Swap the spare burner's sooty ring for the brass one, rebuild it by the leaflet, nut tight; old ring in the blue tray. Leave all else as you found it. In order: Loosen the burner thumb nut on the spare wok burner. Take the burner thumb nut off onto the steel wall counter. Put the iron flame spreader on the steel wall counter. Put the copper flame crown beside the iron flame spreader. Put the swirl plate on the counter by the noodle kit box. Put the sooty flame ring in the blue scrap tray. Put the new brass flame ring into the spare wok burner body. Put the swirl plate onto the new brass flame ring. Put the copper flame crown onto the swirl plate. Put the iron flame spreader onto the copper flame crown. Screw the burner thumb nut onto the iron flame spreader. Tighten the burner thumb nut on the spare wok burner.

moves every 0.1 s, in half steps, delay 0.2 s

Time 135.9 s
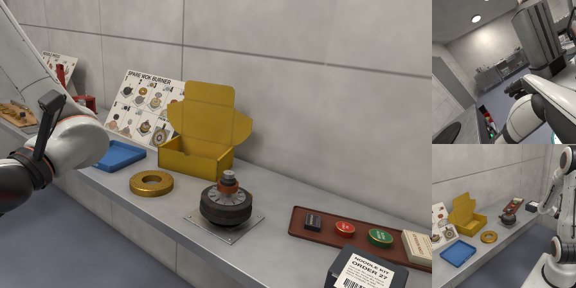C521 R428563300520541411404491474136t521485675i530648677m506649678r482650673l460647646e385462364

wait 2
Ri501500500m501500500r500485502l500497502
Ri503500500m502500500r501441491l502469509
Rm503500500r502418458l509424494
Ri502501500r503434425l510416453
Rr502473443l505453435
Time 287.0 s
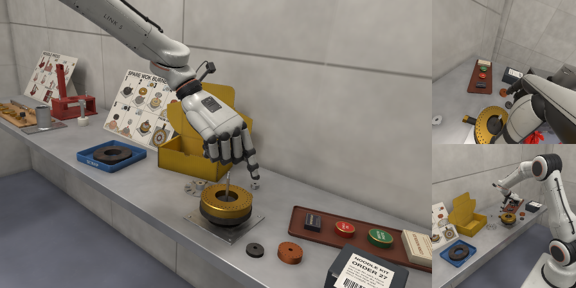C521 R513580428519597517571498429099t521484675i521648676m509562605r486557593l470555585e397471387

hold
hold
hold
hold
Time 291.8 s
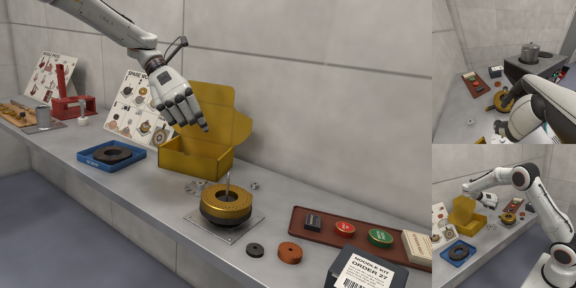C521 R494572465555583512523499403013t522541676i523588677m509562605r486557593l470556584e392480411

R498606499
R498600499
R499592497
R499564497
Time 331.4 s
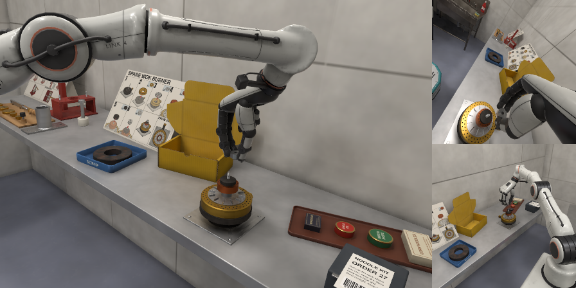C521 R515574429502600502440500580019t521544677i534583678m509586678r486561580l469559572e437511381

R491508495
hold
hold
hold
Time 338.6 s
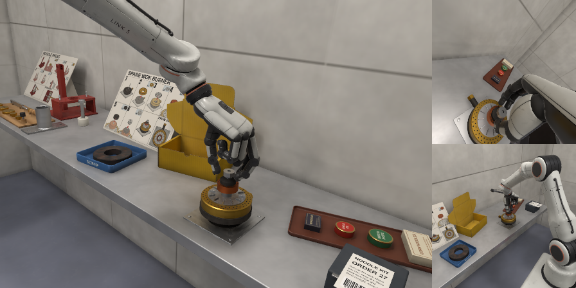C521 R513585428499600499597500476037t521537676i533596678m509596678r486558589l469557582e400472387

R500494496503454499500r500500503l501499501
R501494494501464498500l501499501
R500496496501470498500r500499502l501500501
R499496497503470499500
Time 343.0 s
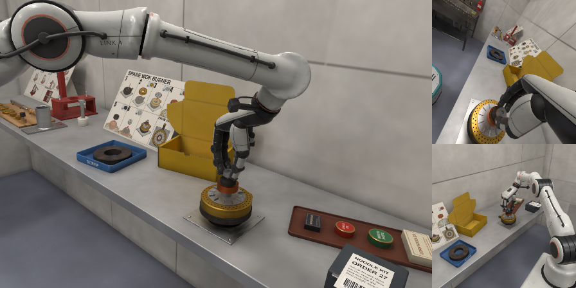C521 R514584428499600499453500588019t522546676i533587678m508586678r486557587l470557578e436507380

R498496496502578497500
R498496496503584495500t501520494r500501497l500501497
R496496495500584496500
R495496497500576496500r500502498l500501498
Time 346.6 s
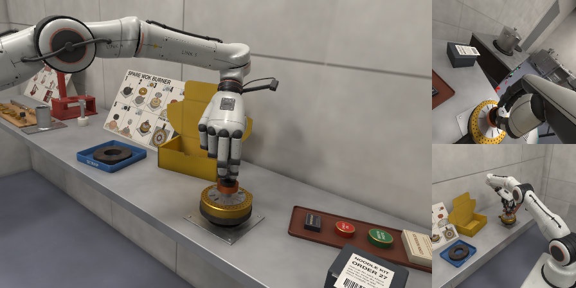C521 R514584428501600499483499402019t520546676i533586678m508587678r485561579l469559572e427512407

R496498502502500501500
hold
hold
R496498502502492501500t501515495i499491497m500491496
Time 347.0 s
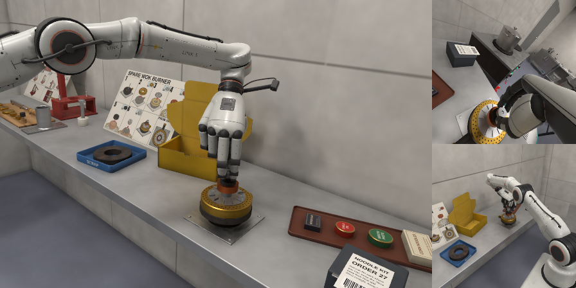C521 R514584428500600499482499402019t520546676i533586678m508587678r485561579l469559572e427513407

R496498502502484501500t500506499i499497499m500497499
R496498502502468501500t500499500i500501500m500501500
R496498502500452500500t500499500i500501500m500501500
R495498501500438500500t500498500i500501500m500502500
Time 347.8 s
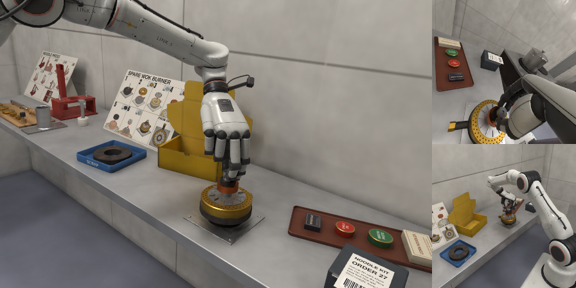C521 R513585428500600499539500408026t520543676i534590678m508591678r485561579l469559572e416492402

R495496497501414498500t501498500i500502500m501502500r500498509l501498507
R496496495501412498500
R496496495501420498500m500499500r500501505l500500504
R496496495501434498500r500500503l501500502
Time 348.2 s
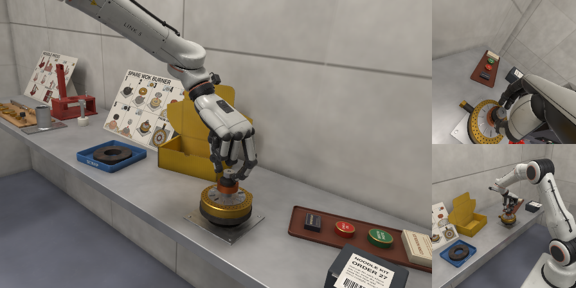C521 R513585428499600499586500450037t521538676i534596678m509596678r486558588l469556579e404476392

R497498498503442499500l501500502
R499496497503444499500r500499502l501500502
R500496496503454499500r500499502l500500502
R500496496503466499500l500499502
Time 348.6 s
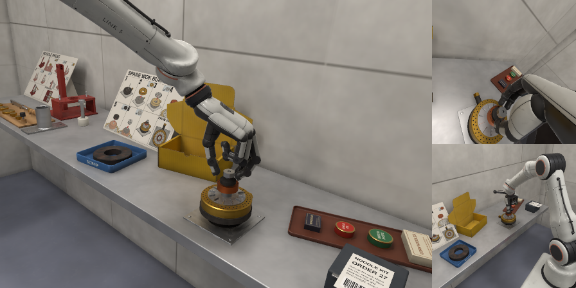C521 R513585428499600499600501504037t521538676i534596678m509596678r486558593l470556583e398470382

R500498496501470498500
R500498496501470498500
R499498495502470501500
R499498497502470501500
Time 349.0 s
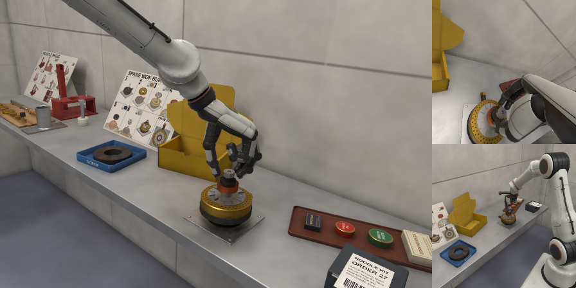C521 R513585427500600499596500528037t521538676i534596678m509596678r486557594l469555585e399469379

R499498497500470500500
R499498497500470500500
R499498497502468501500
R501498498502466501500
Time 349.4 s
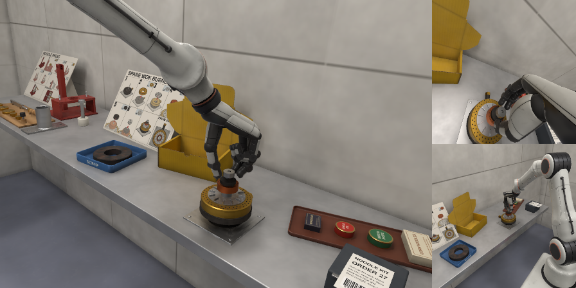C521 R513585427500600499588501547037t521538676i534596678m509596678r486557594l469555585e400469377

R500498500502466501500
R500496500502466501500
R498498499502464501500
R499498497502452501500
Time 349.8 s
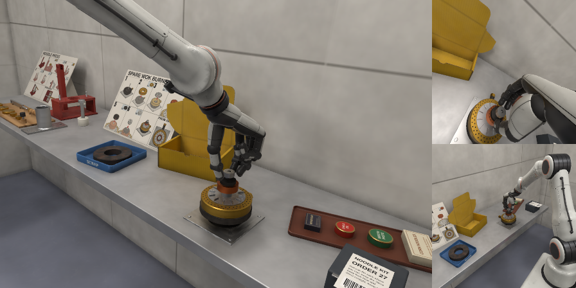C521 R513584427500600499574501567037t521538676i534596678m509596678r486557594l469555585e403471376

R500498500502440501500
R500500500502432501500
R500500500502424501500
R501498498501418503500
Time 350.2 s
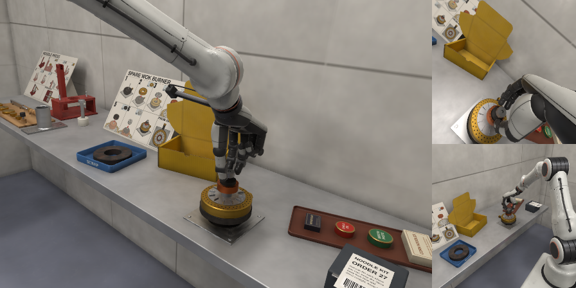C521 R513584427501600499536501593037t521538676i534596678m509596678r486557594l469555585e413477374

R500498500501418503500
R499500502501422503500
R499500502500426504500
R499500502500434504500
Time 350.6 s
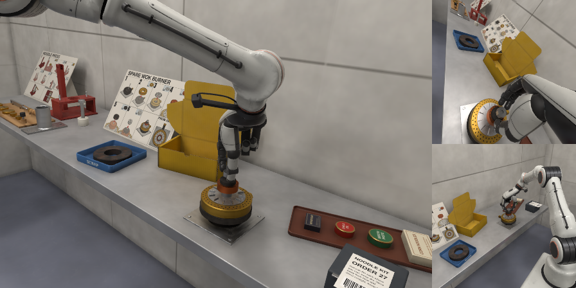C521 R513584427502600500484501599037t521538676i534596678m509596678r486557594l469555585e424488375

R499500502500444504500
R497500501498464503500
R495500501499486502500
hold
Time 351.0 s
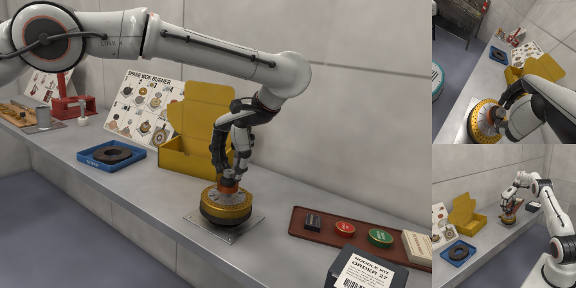C521 R514584427501600500440500580037t521538676i534596678m509596678r486557594l469555585e437510381

R496498500
hold
hold
Rt500503500i500496500m500496500
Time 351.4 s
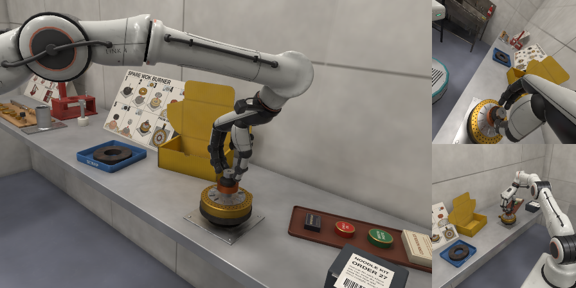C521 R514584428500600500439500579037t521538676i534596678m509596678r486557594l469555585e437511381

Rt500504500i500495500m500495500
Ri500495500m500495500
Rt500503500i500495500m500495500
Rt500503500i500495500m500495500
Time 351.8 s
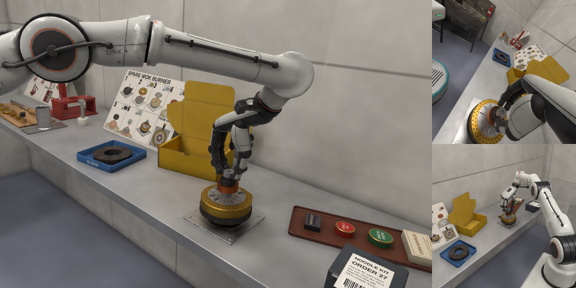C521 R514584428500600500439500579029t521541676i534591678m509591678r486557594l469555585e437511381

Rt500503500i500495500m500495500
Rt500503500i500499500m500501500
Rt500505499i499497499m500497499r500500499l501500499
Rt501513497i499493498m500493497r500500496l501501497
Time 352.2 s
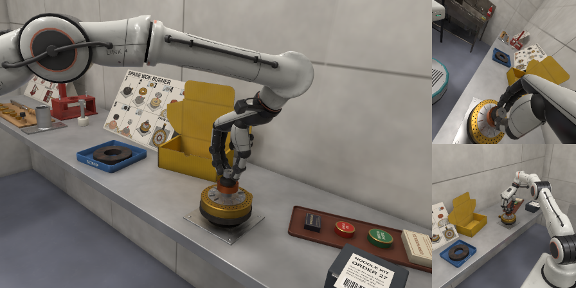C521 R513584428500600500439500579023t522543676i534587678m509587678r486557594l469555585e437511381

Rt502520494i498489496m499489495l501501496
R498498499500508500500i498489496m499489495r500500496l501501496
R498498499500530500500t502521493i498488496m499488495r500500496l501501496
R497496498500550500500m500489496r500500496
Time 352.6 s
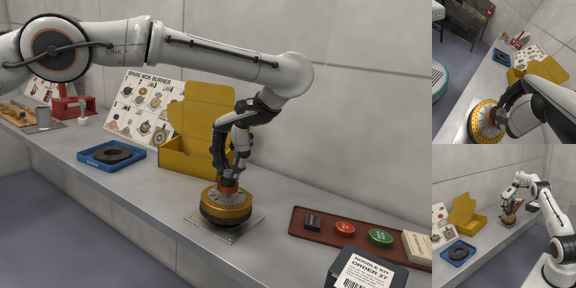C521 R514585428500600500441500581019t522546676i534586678m508586677r486557590l470556581e437510381

R498496496501564498500r500501496l500501497
R498496496502572497500t502520494r500501496l500501497
R498496496502578497500
R496496495502584497500m499488496r500501496l500501497
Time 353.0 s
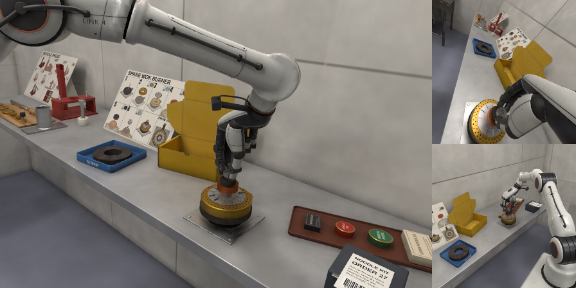C521 R513585428499600499482501598019t522546676i534586678m509586678r486558585l470558576e427493376

R496496495502584497500
R495496497502578497500
R495496497500570496500r499502498l500501499
R495496497500564496500
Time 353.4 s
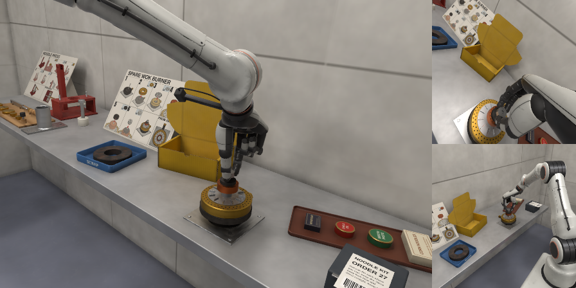C521 R513585428498600500542500591019t522546676i534586678m508586678r486558581l469559573e413477374

R497496498499552497500
R498496496498538499500
R497496498498532499500
R497496498499532497500
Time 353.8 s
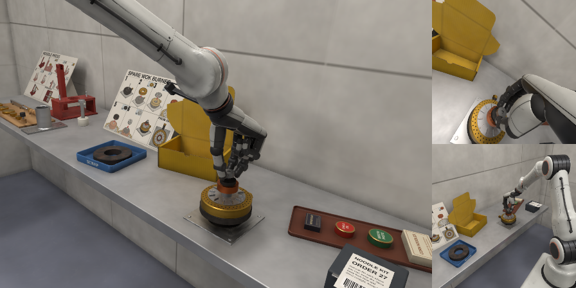C521 R513585428499600501573500569019t522546676i534586678m508586678r486560580l469560573e406472375

R497496498499532497500
R497496498498532499500
R497496498498532499500
R497496498498530499500
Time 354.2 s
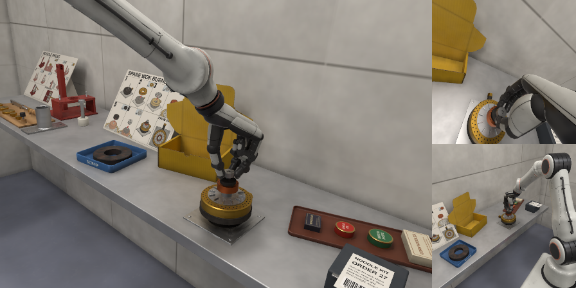C521 R513585427499600501587500549019t522546676i534586678m508586678r486560580l469560573e401470376

R496496500498530499500
R496496500498530499500
R496496500499530502500
R496496500499530502500
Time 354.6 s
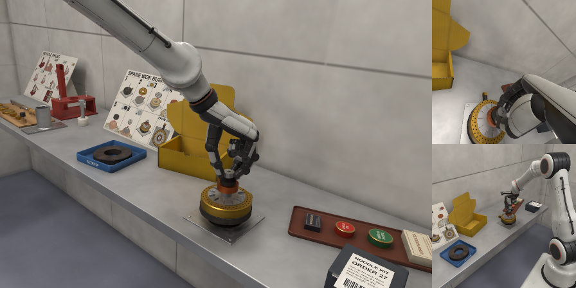C521 R513585427500600501597500525019t522546676i534586678m508586678r486560580l469560573e399469379

R496496500498532499500
R496496500498540499500
R497496501499552502500
R497496501499560502500
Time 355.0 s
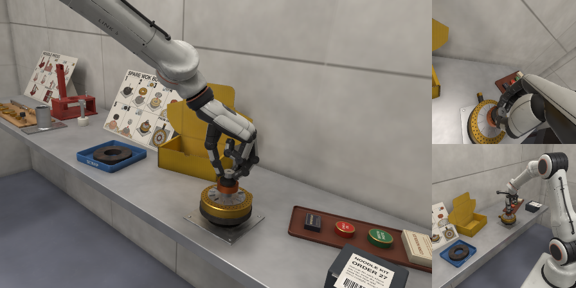C521 R513585427500600501600500504019t522546676i534586678m508586678r486560580l469560573e398469381

R496496502498568499500
R496498502497578501500t500519494i497487496m500488495r500501499
R498496503497586501500
R498498503499588502500
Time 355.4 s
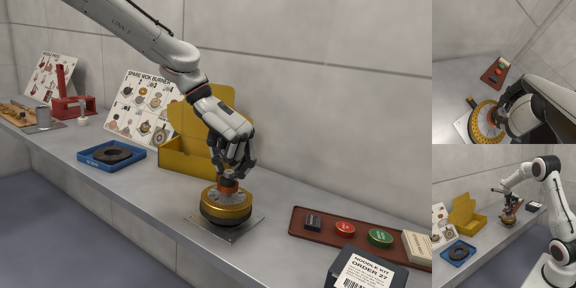C521 R513585428500600501586500450019t522546676i534586678m509586678r486560580l469560573e402474390

R498498503499588502500
R498498503499582502500
R498498503499578502500
R498498503501572503500
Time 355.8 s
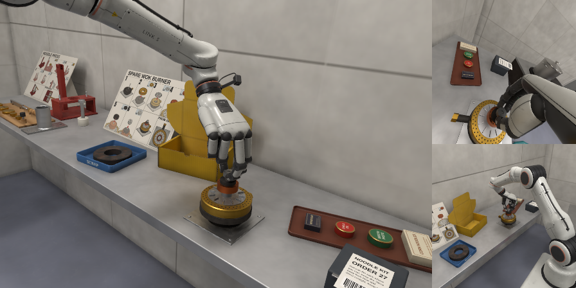C521 R513585428501600500538500408019t521546676i534586678m509586678r486561579l469560572e413489400

R498498503501566503500
R498498503501558503500
R498498503502536501500
R496500502502514501500
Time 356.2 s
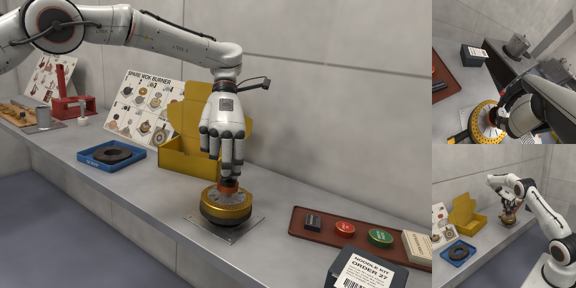C521 R514585428501600499494499400019t521546676i534586678m509586678r486561579l469560572e423503405

hold
hold
R495498504502494501500t502517495i498490497m500489495
R496498502502486501500t501507498i499496499m500495498
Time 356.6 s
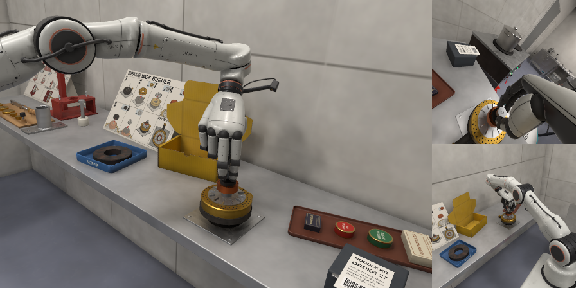C521 R514585428500600499483500401019t520546676i534586678m509586678r486561579l469560572e427512407

R496498502500468500500t499500500i500501500m500501500
R496498502500452500500t499499500
R496496502501438498500t499498500i500501500m500502500
R495496501501428498500t500498500i500501500m500502500
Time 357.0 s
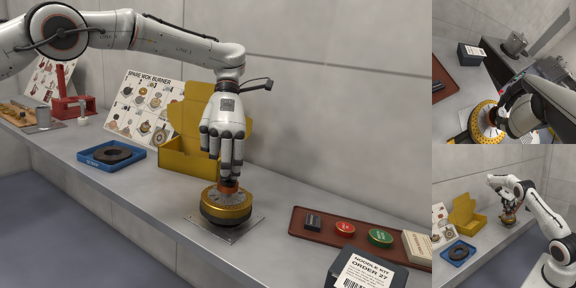C521 R513585428499600499505499400022t521545676i534588679m509588678r486561579l469560572e422502405

R495496501501422498500t500496500i500504500m500505500r500500501l500500501
R496496500501418498500t500494500i500508499m500508499r500496504l500500504
R495494497501416498500r500497509l501497507
R496494495501414498500t501498500i500503500m500502500r500499506l502495506
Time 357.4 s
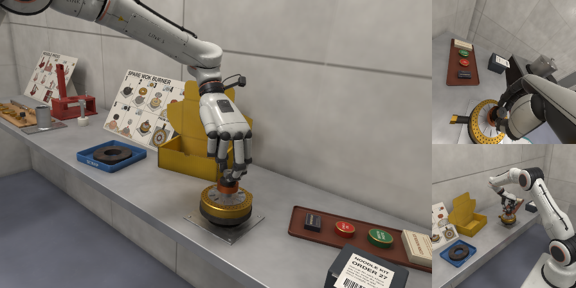C521 R513585428499600500552500415029t520541676i534591679m509592678r486560580l468560573e413487400

R495494497501412498500r500500503l501497505
R495496497502420497500r500500503l501498504
R496496495502432497500m500499500l500500503
R498496496501442498500r500500503l500500502
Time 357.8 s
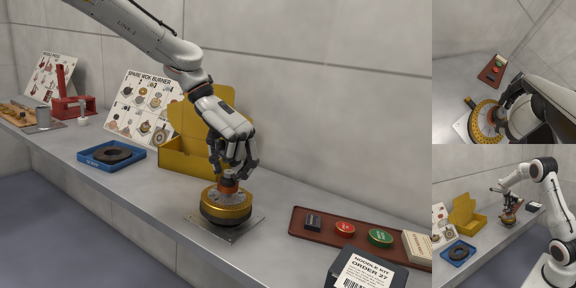C521 R513585428499600499596501471037t521538676i534596678m509596678r486557588l470555582e400472387

R498496496501446498500r500500503l500501502
R498496496503454499500r500500503
R500496496503464499500
R500496496501470498500r500500501
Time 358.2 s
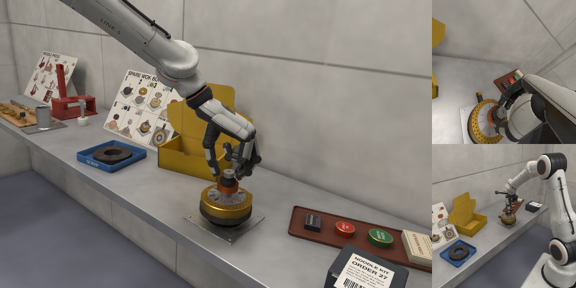C521 R513585428499600499600501507037t521538676i534596678m509596678r486557592l469555584e399470382

R499496497501472498500
R499496497502470501500
R499498497502470501500
R499498497500470500500
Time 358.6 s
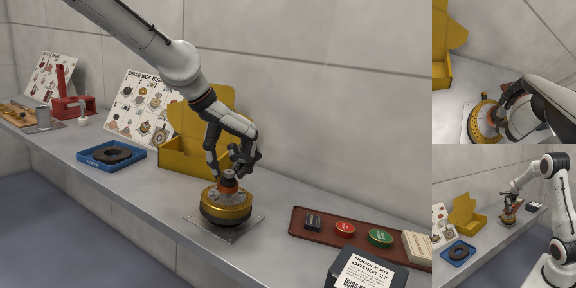C521 R513585427500600499594500533037t521538676i534596678m509596678r486557593l469556585e399469378

R499498497500468500500
R498498499502468501500
R499498497502466501500
R498498499502466501500
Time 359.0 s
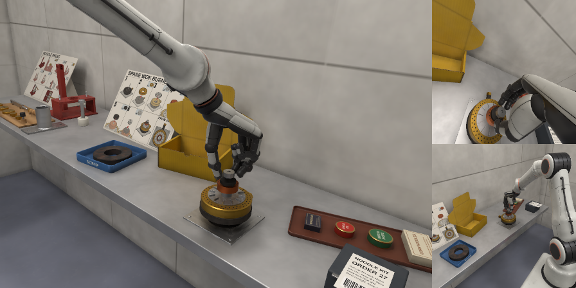C521 R513585427500600499585501552037t521538676i534596678m509596678r486557593l469556585e401470377

R498498499502466501500
R498500499502464501500
R500498500502452501500
R500498500502440501500
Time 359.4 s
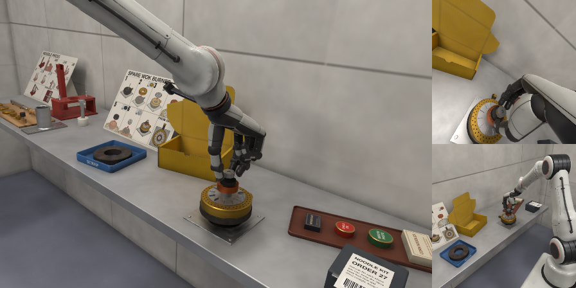C521 R513585427500600499566501575037t521538676i534596678m509596678r486557593l469556585e406472375

R498498499502434501500
R498498499502426501500
R500498500501418503500
R500500500500418504500
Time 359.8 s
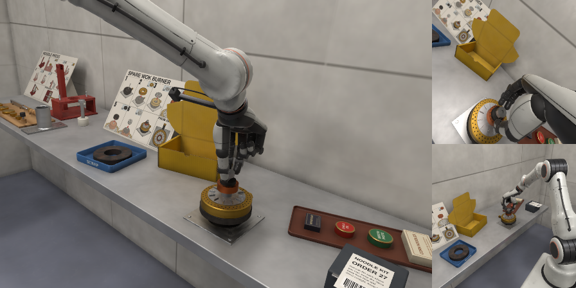C521 R513584427501600499522500597037t521538676i534596678m509596678r486557593l469556585e416480374

R498502499500424504500
R498500499498428503500
R497500501498434503500
R496500502498442503500
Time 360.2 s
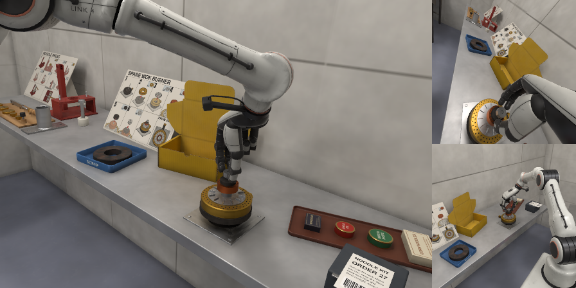C521 R514584427501600500470500595037t521538676i534596678m509596678r486557593l469556585e427493376

R496500500498464503500
R496500500498488503500
hold
hold
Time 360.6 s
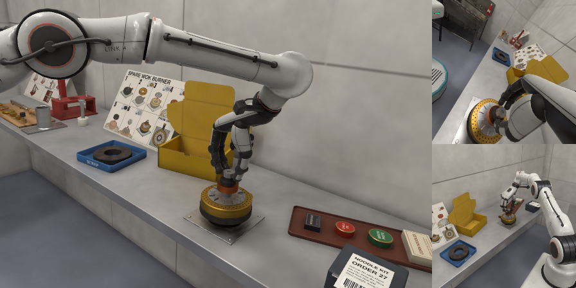C521 R514585427501600500439500579037t521538676i534596678m509596678r486557593l469556585e437511381

hold
hold
Rt500503500i500495500m500495500
Rt500504500i500494500
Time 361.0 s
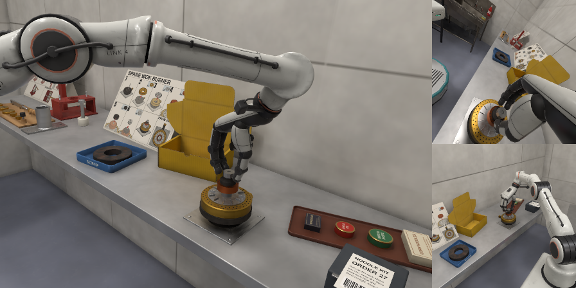C521 R514585428500600500439500580037t521538676i534596678m509596678r486557593l469556585e437511381

Ri500494500m500495500
Rt500503501i500494500m500495500
Rt500503501i500494500m500495500
Rt500504500i500499500m500499500
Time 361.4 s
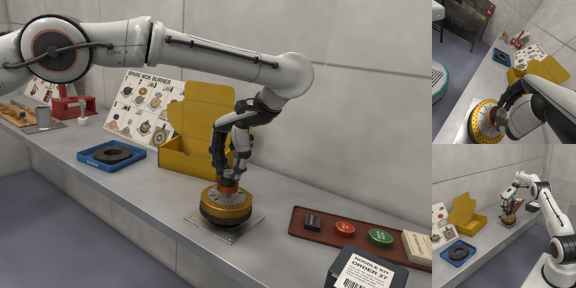C521 R514585428500600500439500580026t521542677i534589678m509589678r486557593l469556585e437511381

Ri499497499m500498499
Rt501511497i498493498m500494498r500500498l501500498
Rt501519494i498488496m500490496r500500496l501501496
Rt502523493i498487496m499488495r500500496
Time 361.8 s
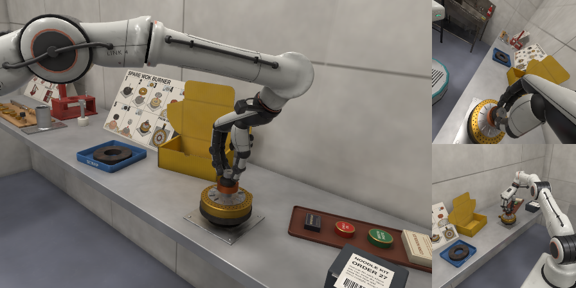C521 R514585428500600500439500580023t521544677i534587679m509588678r486557593l469556585e437511381

R498496499500508500500t502522493r500500496l501501496
R498496499500528500500t502516495i498490497m499491496r500500496l501501497
R497496498501550498500m500492497r500501496l501501497
R497496498501566498500t501518495i498489497m500491497r500501496l500501497
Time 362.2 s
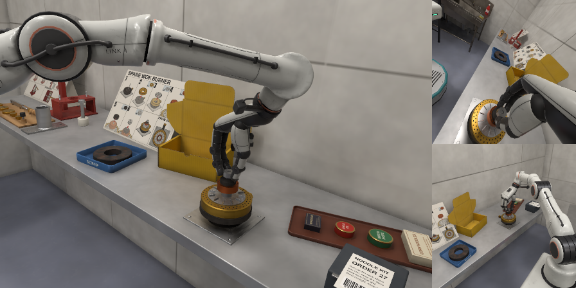C521 R514585428499600499447500585020t522545676i534586678m508586678r486557587l470557579e436507380

R498496496502574497500t501520494i498488496m500490496r499501496l500500497
R498496496502578497500t501521493r499501496l500501497
R496496495502582497500l500501497
R496494495502582497500r500502498
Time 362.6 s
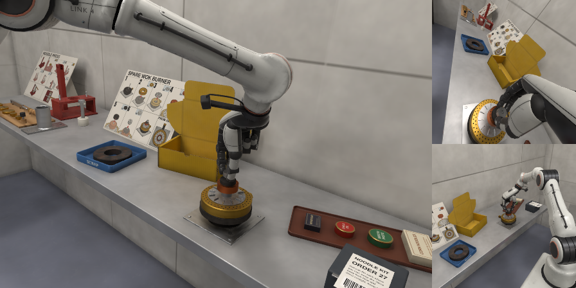C521 R513585428499600499490501600020t522545676i534586678m509586678r486558583l470558575e427493376

R496494495500578496500
R495494497500572496500i497487496r500502498l500500499
R495494497500564496500
R497494498499552497500
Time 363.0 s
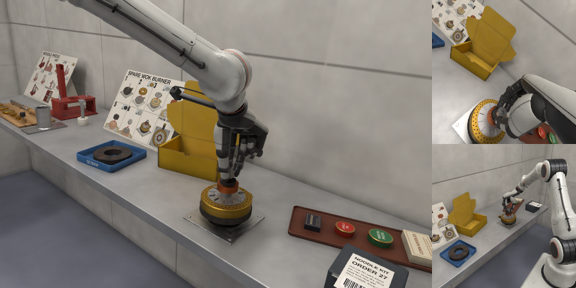C521 R513585428498600500554501584019t522546676i534586678m509587678r486560580l469559573e410475375

R498494496499540497500
R498494496499532497500
R497494498498532499500
R497494498498532499500
